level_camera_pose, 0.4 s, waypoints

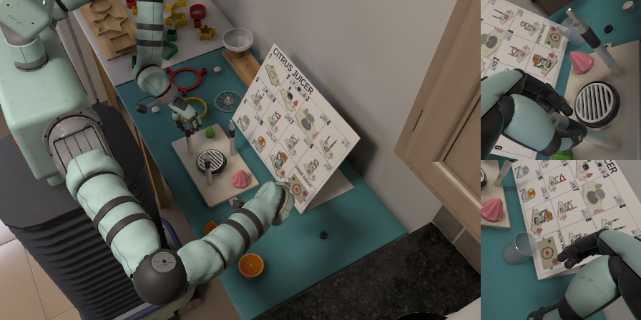R 82 1007 593, -1 100 0, 35 0 94, 65, tips 12 0 104, 17 78 106, 4 78 105. L -162 1065 891, 0 100 -2, -96 0 29, 17, tips 13 -23 104, 18 -52 105, 3 -53 105. Base. Camera 1999, -1 81 59, 100 1 0
R521752398499600500535500594065t500500500i500500500m500500500 L460766473500600498404500529017t500500500i500500500m500500500 B500500500

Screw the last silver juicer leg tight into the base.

Rm500501501 L459767473500600500408500461006t500495499i500503500m500503500
